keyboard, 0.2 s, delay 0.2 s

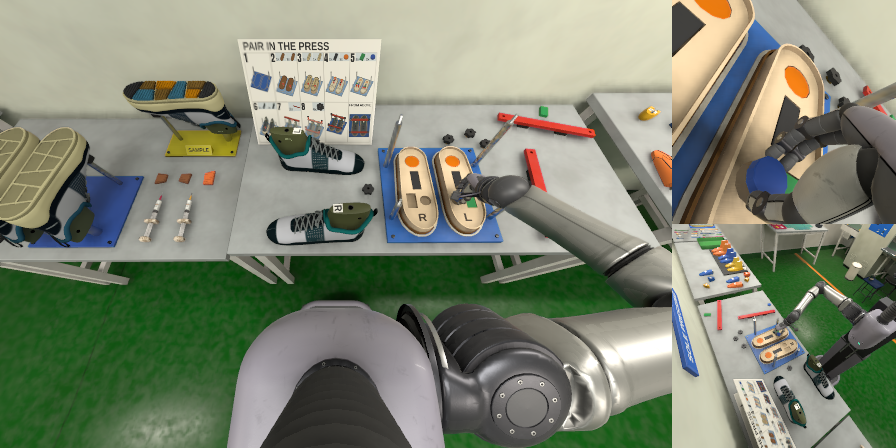R 371 577 350, 0 100 0, 25 0 97, 26, tips 12 19 104, 20 57 105, 5 58 105, -8 36 47. Base. Head 0 66. Camera 1441, 0 91 41, 100 0 0

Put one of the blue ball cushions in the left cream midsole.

> f3 w1 x15
